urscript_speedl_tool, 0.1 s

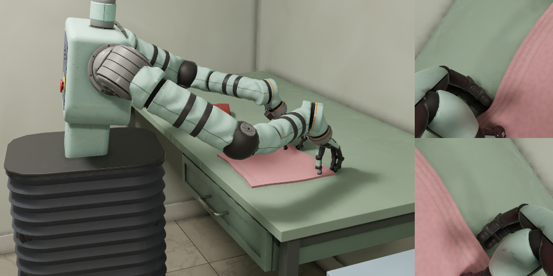R 342 632 1520, -3 100 -2, 82 4 58, 42, tips 12 11 105, 17 67 105, 3 66 105. L 266 632 1707, -4 100 0, -99 -4 -11, 28, tips 13 -21 103, 18 -61 104, 4 -62 104. Base. Camera 1445, 0 33 94, 100 0 0

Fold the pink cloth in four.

speedl(in_tool([0.000, 0.000, 0.000, 0.00, 0.00, 0.00]), a=5) # right
rq_move(198) # right
set_thumb([0.001, 0.023, -0.011]) # right
set_index([0.000, -0.018, -0.012]) # right
set_middle([0.000, 0.000, 0.000]) # right
speedl(in_tool([0.000, 0.000, 0.000, 0.00, 0.00, 0.00]), a=5) # left
rq_move(122) # left
set_thumb([0.000, 0.000, 0.000]) # left
set_index([0.000, 0.000, 0.000]) # left
set_middle([0.000, 0.000, 0.000]) # left
set_base([0.000, 0.000, 0.00])
